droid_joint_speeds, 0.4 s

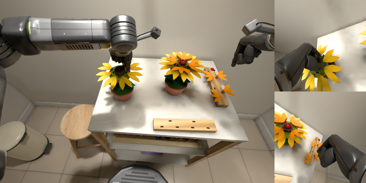R joints 135 66 -124 113 77 -64 53, 490 -321 1048, 0 0 -100, 100 -7 0, 0, tips 21 44 80, 17 48 125, 6 43 74, -10 40 66, -22 39 60. L joints 103 28 -97 105 63 -90 102, 513 86 989, 0 -5 -100, -92 -40 2, 5, tips 15 -32 125, 16 -61 125, 7 -44 74, -9 -40 65, -21 -39 59. Torso joints 278. Base. Head 5 49. Camera 95 5 1360, 61 5 -79, 8 -100 -1

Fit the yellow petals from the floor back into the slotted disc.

[0.00, 0.00, 0.00, 0.00, 0.00, 0.00, 0.00, 1.00, 0.000, 0.000, 0.000, 0.000, 0.000, 0.000, 0.000, 0.000, 0.000, 0.000, 0.000, 0.000, 0.000, 0.000, 0.000, 0.06, 0.00, 0.06, -0.01, 0.07, -0.05, -0.05, 0.94, 0.000, 0.000, 0.000, 0.000, 0.000, 0.000, 0.000, 0.000, 0.000, -0.001, 0.000, 0.003, 0.000, 0.000, 0.000, 0.000, 0.000, 0.000, 0.000, 0.00, 0.00]
